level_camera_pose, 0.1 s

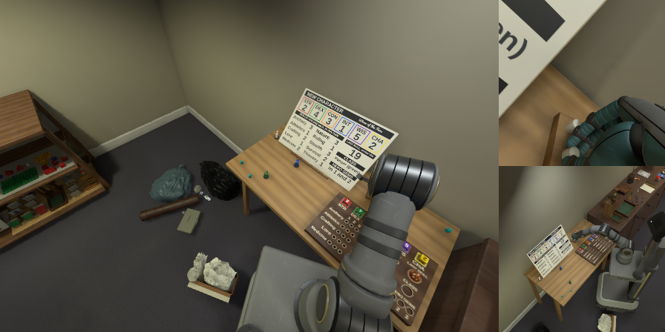R 525 701 387, 0 100 0, 85 0 53, 7, tips 13 28 104, 20 48 105, 6 48 105. Base. Camera 1483, 0 80 61, 100 0 0
R631675347500600500585500553007t500500500i500500500m500500500 B500500500

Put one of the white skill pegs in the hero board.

R631672347500600500585500553000t501506498i499496499m499496498
